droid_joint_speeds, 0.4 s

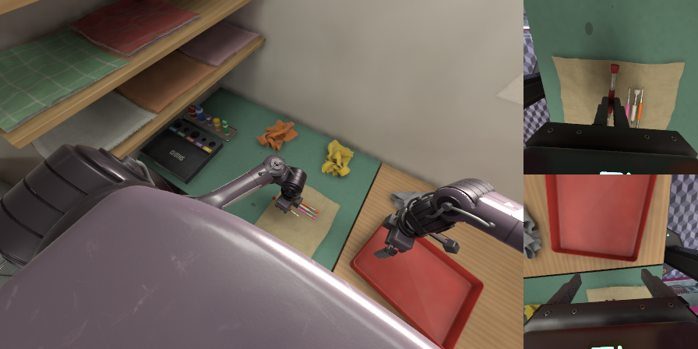R joints 84 37 -116 93 -61 -7 56, 460 -182 182, 0 0 -100, -100 0 0, 110. L joints 8 12 -20 78 -60 -74 -15, 420 136 66, 0 1 -100, 100 -5 0, 9. Torso joints 944. Base. Head 35 59. Camera 111 38 839, 41 29 -86, 57 -82 0

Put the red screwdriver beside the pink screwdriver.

[0.00, 0.00, 0.00, 0.01, 0.00, 0.00, 0.00, 0.00, 0.37, -0.16, -0.42, -0.58, 0.53, 0.22, -0.10, 0.94, 0.000, 0.000, 0.000, 0.000, 0.00, 0.00]
